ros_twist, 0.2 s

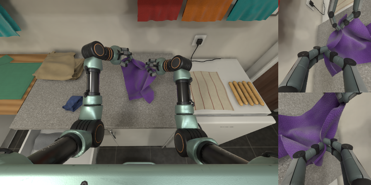R 659 -54 297, 56 55 -62, 74 1 67, 0, tips 0 -9 143, 12 4 145, -12 7 146. L 673 54 359, 56 -55 -61, -74 0 -68, 0, tips 0 8 143, 12 0 143, -12 -6 146. Base. Head 0 56. Camera 125 0 829, 55 0 -83, 0 -100 0

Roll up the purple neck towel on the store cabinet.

right_twist: {linear: {x: 0.064, y: -0.001, z: -0.056}, angular: {x: -0.09, y: -0.07, z: -0.11}}
right_gripper: {position: 0.000}
right_thumb: {thumb_x: 0.000, thumb_y: 0.000, thumb_z: 0.000}
right_index: {index_x: 0.000, index_y: 0.000, index_z: 0.000}
right_middle: {middle_x: 0.000, middle_y: 0.000, middle_z: 0.000}
left_twist: {linear: {x: 0.075, y: 0.003, z: -0.070}, angular: {x: 0.03, y: -0.01, z: 0.07}}
left_gripper: {position: 0.000}
left_thumb: {thumb_x: 0.000, thumb_y: 0.000, thumb_z: 0.000}
left_index: {index_x: 0.000, index_y: 0.000, index_z: 0.000}
left_middle: {middle_x: 0.000, middle_y: 0.000, middle_z: 0.000}
cmd_vel: {linear: {x: 0.000, y: 0.000}, angular: {z: 0.00}}
head: {pan: 0.00, tilt: 0.00}
